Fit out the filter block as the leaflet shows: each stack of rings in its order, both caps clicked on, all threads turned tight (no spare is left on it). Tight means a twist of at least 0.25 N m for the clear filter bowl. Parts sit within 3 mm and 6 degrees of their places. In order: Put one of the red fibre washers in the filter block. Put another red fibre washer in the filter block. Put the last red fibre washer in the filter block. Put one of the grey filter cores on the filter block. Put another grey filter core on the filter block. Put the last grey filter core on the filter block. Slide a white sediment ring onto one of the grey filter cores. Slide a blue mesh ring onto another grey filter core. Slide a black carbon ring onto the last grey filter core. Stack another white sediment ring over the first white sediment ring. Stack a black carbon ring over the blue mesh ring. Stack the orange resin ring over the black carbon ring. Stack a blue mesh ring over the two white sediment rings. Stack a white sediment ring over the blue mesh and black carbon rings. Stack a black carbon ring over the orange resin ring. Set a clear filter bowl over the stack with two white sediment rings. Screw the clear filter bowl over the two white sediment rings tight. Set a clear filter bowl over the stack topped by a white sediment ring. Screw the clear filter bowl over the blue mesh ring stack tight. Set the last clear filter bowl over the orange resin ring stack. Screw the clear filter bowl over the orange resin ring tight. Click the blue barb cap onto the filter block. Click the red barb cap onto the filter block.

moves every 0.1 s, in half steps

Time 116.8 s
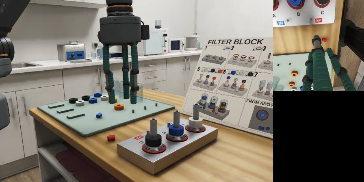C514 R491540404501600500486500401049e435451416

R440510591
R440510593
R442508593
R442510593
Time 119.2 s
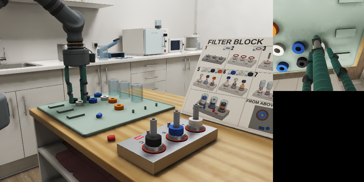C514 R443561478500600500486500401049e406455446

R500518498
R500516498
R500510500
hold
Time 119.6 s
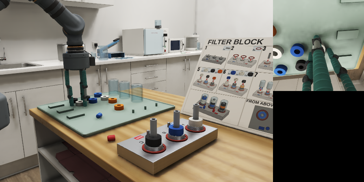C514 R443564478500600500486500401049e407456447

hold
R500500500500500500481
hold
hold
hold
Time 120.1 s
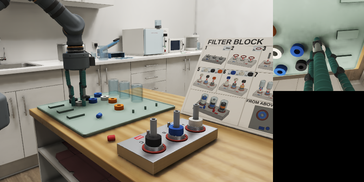C514 R443564478500600500486500401034e407456447

hold
hold
R500500500500500500496
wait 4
R509474493
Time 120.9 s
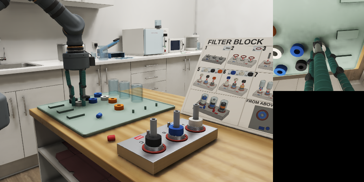C514 R443564478500600500486500401033e407456447

R521452484
R543454464
R566466446
R579476437
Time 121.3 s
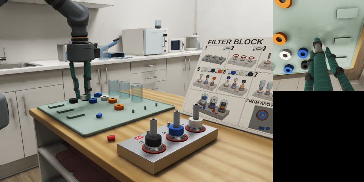C514 R452554471500600500486500401033e410452442

R581480435
R581480433
R581480433
R581482435e546510476
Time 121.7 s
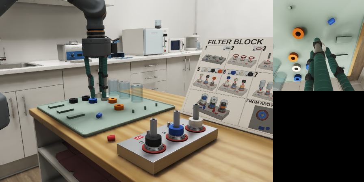C514 R470550456500600500486500401033e421451437

R581482435
R581480435
R581480435
R581482435
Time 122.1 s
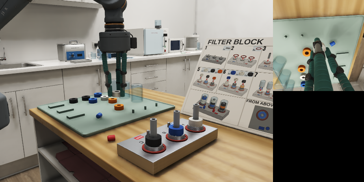C514 R488546442499600500486500401033e433454432

R581482435500500498500
R581482435
R579482435
R579482435
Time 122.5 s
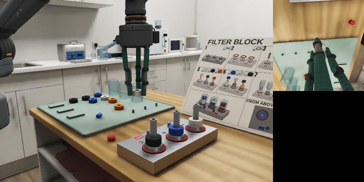C514 R505542428499600500486500401033e448456426

R581480435
R581480435e573528464
R581482435e575528459
R579482435500500498500
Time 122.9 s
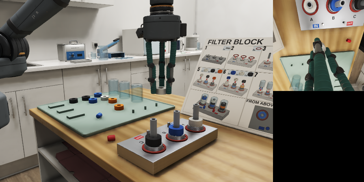C514 R523537414499600500486500401033e465461418

R579484435
R575492439
R568502446
R543520466
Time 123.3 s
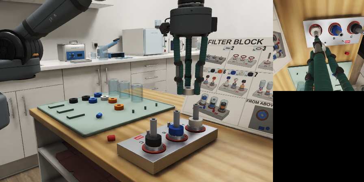C514 R539535400499600500486500401033e481466407

R521532484
R506522497
hold
hold
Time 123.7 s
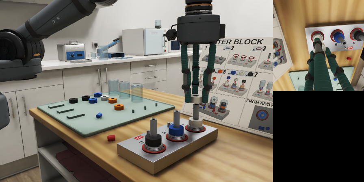C514 R542540399500600500486500401033e483469406

hold
R500502500
R500506498
R502508498
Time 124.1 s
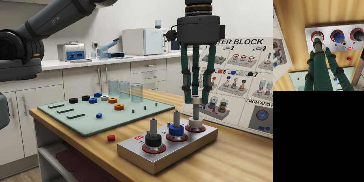C514 R542540398500600500486500401033e483469406

R502508498
R502508498
R500510500
R500508502
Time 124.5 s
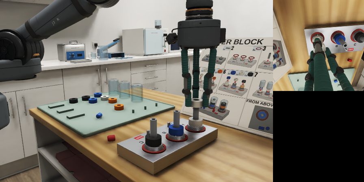C514 R542542398500600500486500401033e484470406

R500504502
R500502500
hold
hold
R500526500
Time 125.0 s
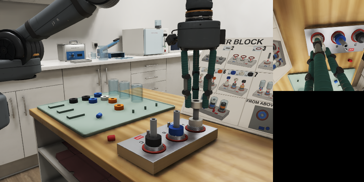C514 R542543398500600500486500401033e483470406

R500550500e499532506
R500544500e500526504
R500524500500500500515
hold
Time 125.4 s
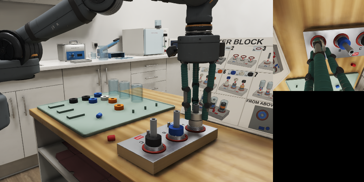C514 R542551398500600500486500401033e484475406

hold
R500500502
hold
hold
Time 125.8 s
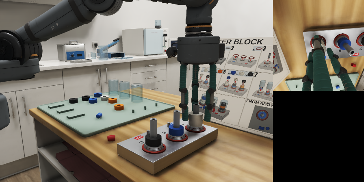C514 R542551398500600500486500401049e484475406

hold
hold
R500470500
R496440502
R474432520
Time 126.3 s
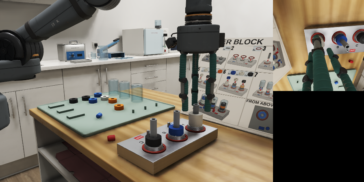C514 R541543399500600500486500401049e483472406

R449446540
R429468562
R420492569
R416504569e418476551
